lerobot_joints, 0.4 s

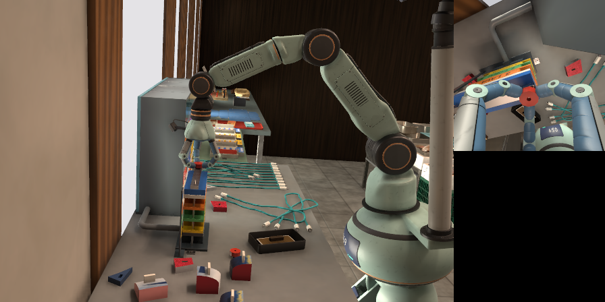R joints 2 26 83 1 62 136, 534 -18 195, 0 1 -100, -75 -66 0, 24, tips 0 -21 131, 18 9 131, -17 10 131. Torso joints 245. Base. Camera 469 1254 577, -1 -97 -25, -100 0 7
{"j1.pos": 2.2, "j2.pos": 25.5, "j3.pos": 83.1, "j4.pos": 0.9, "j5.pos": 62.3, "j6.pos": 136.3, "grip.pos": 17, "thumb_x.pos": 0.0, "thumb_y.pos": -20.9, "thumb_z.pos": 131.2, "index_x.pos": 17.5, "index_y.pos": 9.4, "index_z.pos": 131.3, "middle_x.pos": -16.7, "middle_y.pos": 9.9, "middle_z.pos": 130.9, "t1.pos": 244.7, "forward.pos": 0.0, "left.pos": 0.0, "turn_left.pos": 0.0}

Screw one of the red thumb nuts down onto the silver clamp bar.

{"j1.pos": 2.2, "j2.pos": 25.4, "j3.pos": 83.1, "j4.pos": 1.0, "j5.pos": 62.4, "j6.pos": 142.2, "grip.pos": 24, "thumb_x.pos": 0.0, "thumb_y.pos": -26.7, "thumb_z.pos": 131.6, "index_x.pos": 22.3, "index_y.pos": 12.6, "index_z.pos": 131.7, "middle_x.pos": -21.4, "middle_y.pos": 12.4, "middle_z.pos": 131.2, "t1.pos": 244.8, "forward.pos": -0.1, "left.pos": -0.2, "turn_left.pos": 0.0}
